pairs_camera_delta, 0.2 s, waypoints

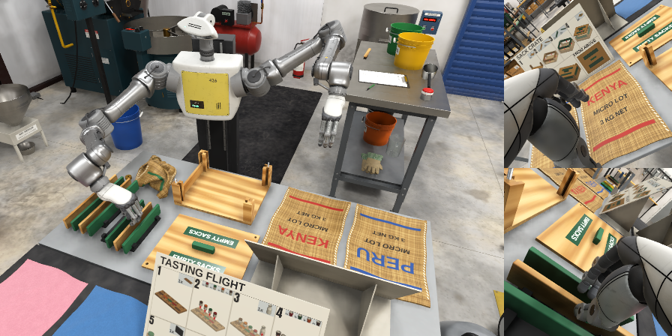R -420 172 1169, 8 81 58, 95 12 -30, 14, tips 16 35 134, 25 66 135, 7 66 135, -11 67 132. L 273 -124 1254, -3 80 60, 27 -57 78, 104, tips 9 10 133, 25 -112 135, 6 -113 135, -11 -113 131. Base. Camera 918, 2 -80 -60

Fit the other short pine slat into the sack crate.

R: position x=-1 y=+3 z=+3 rotation rx=+0.2 ry=+0.1 rz=+0.0 grip=-1 thumb thumb_x=+0 thumb_y=+1 thumb_z=-1 index index_x=+0 index_y=-1 index_z=+0 middle middle_x=+0 middle_y=+0 middle_z=+0 ring ring_x=+0 ring_y=+0 ring_z=+0 | L: position x=-1 y=+0 z=+0 rotation rx=+0.1 ry=+0.4 rz=-0.1 | base forward=-1 left=+0 turn_left=+0.0
